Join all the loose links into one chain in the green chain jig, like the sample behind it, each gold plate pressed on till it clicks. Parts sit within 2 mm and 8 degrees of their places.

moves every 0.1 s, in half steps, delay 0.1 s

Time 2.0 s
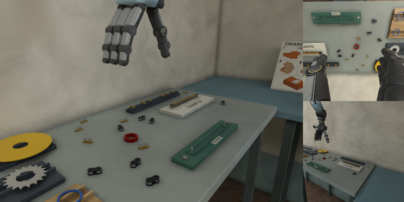C517 R495511391501600500432501426153t500408676i530590678m500590678r470590678e574366355

hold
Ri500503499r500503499
Ri500513494r500513494
Ri500520490r500520490
Ri500528482r500528482
Ri500522485r500522485
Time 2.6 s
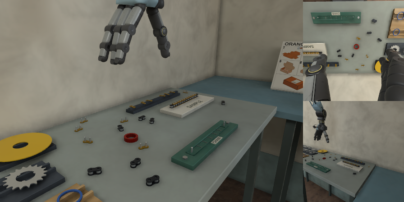C517 R495511391501600500432500426153t500408676i530605671m500590678r470605671e574366355

Ri500515489r500515489
Ri500507494r500507494
hold
Ri500501499r500501499
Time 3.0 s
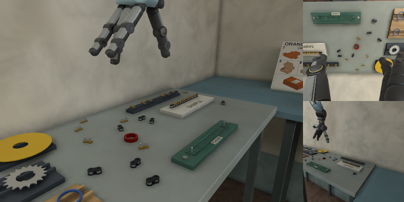C517 R495511391501600500432500426153t500407676i530622660m500590678r470622660e574366355

R500502503500504500500t500504500m500497500
R498504507500510500500t500507500m500493500
R493508511498516501500t500510500m500490500
R491510515498522501500t500511500m500490500
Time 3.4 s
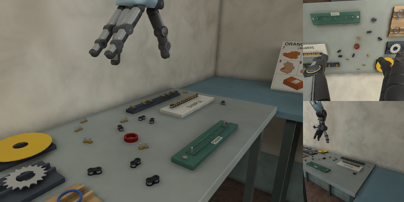C517 R494512392500600500428500431146t500414676i530623659m500583679r470623659e573367355

R489514522498528501500t500510499m500490499
R488516526498534501500t500508499m500489499
R486520527500538503500t500506499m500489499
R486520527500538503500t500506500m500490500
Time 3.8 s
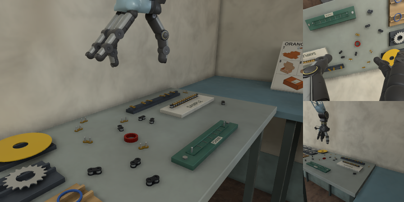C517 R492515397499600499414499450122t500425676i530623659m500569678r470623659e569370358

R488520526500538503500t500507500m500490500
R486520527498540501500t500508500m500489500
R486520527501540502500t500508500m500488500
R486520527501538502500t500509500m500488500
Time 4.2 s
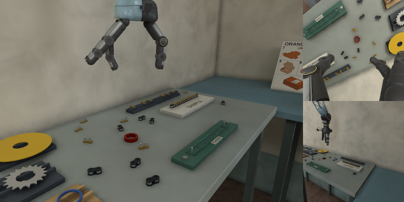C517 R489520403498600499403498476102t500432676i530623659m500557678r470623659e564373360

R486520527500538503500t500509500m500488498
R487522529500540503500t500509500m500488493
R486526527500540503500t500509500m500488488
R485524526500538503500t500509500m500489485
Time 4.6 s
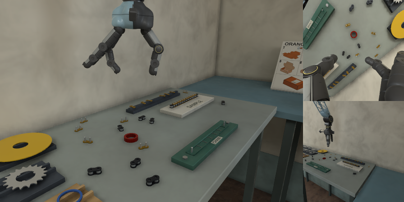C517 R486524408496600499400496505076t500441676i530623659m500541671r470623659e559377362

R486526527501538502500t500509500m500490489
R487526529503540503500t500509497m500490494
R485530526503540503500t500510492m500490498
R485532526501538502500t500511487m500490500
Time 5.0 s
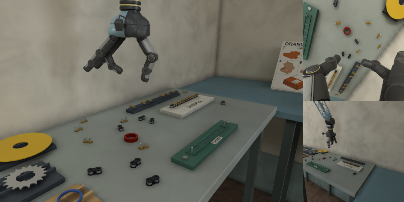C517 R482530414495600501406495533053t500453674i530623659m500528660r470623659e553381363

R486534527501538502500t500511484m500495499
R486538527501538502500t500511489m500495500
R488542526503540503500t500509494m500495500
R486548527503540503500t500507498
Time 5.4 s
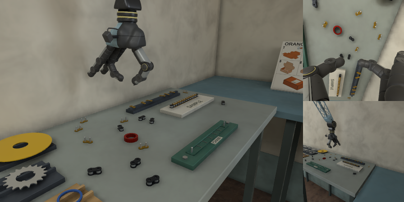C517 R479538420495600504419494558032t500466658i530623659m500521660r470623659e546387364

R488554526503538503500t500506500
R488560526501534502500t500505501
R488562520501528502500t500506501
R493562514501522502500t500505500
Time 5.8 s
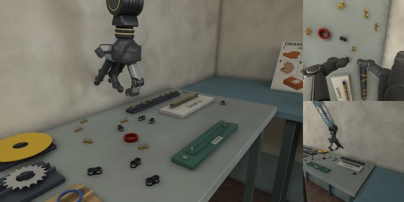C517 R477550425495600505436493576023t500473658i530623659m500519660r470623659e537396366

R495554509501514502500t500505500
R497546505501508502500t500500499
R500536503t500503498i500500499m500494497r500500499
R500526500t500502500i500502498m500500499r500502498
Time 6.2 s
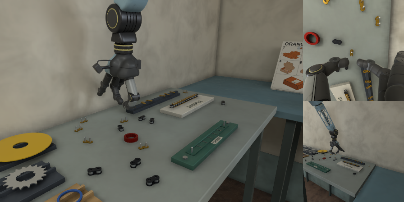C517 R476560426495600506441492581019t500476658i530622659m500518660r470622659e532403369

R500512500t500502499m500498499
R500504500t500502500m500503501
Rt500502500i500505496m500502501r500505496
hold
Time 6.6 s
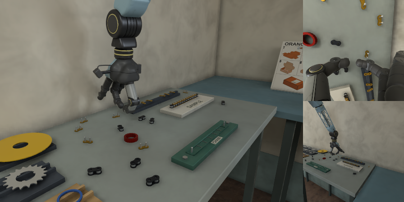C517 R476562426495600507441491581016t500478657i530622659m500518659r470622659e532404369

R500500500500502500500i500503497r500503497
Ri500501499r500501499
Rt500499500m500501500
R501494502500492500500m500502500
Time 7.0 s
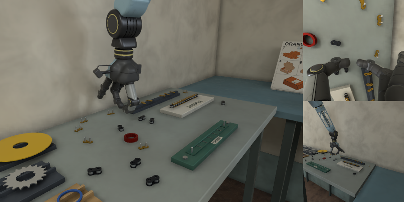C517 R476562426495600507442491581016t500479657i530625657m500518660r470625657e532404369

R498486504502482499500
R495484509500462500500
R489492512500438500500
R490498519500420500500
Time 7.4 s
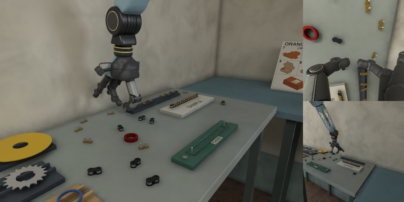C517 R475559427493600506423491563019t500478658i530625657m500520660r470625657e535403374

R487500519500410500500
R487498519500406500500
R485500520500406500500
R485500520500406500500
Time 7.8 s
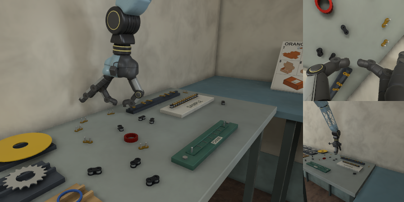C517 R472559431492600501400492502019t500478658i530625657m500520660r470625657e543406387

R485500520498406501500
R485500520498406501500e527534555
R487500521500406500500
R484500518500404500500
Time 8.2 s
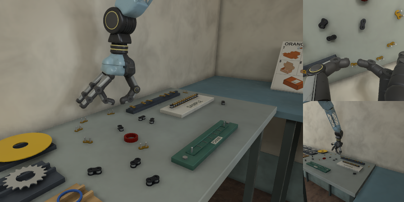C517 R469559435494600495422492438019t500478658i530625657m500520660r470625657e548413398

R484500518500406500500
R485500520500406500500
R484500518501406502500
R486500517500410503500
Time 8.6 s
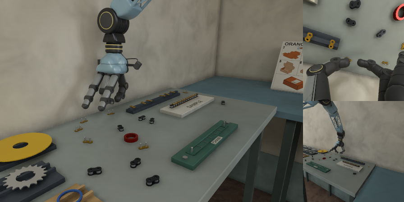C517 R465559439499600492479492403019t500478658i530625657m500520660r470625657e551422407

R487502516500418500500
R487504513500432500500
R489506509500446500500
R495512507500466500500
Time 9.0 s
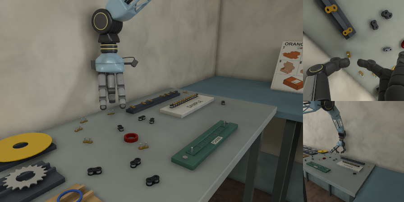C517 R463560441502600492525491404019t500478658i530625657m500520660r470625657e552428410

R498520504500484500500
R499518498
hold
Rt500499500
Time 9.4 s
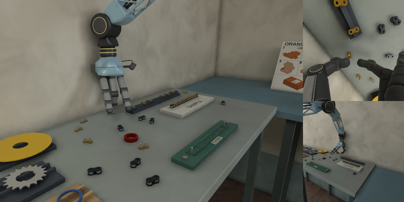C517 R463563442503600492536491407019t500478658i530625657m500520660r470625657e551432412

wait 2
R498494501500504500500t500496501m500502500
R498482501500512500500
R500478500500526500500t500496501
R501484502500540500500t500496500
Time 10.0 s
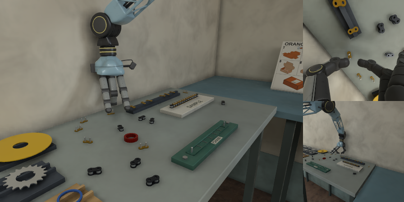C517 R462561442503600492530491405023t500476658i530625657m500522660r470625657e551429411

R501498502500542500500t500499500
R498508501500534500500t500501500
R499516498500520500500
R500520497
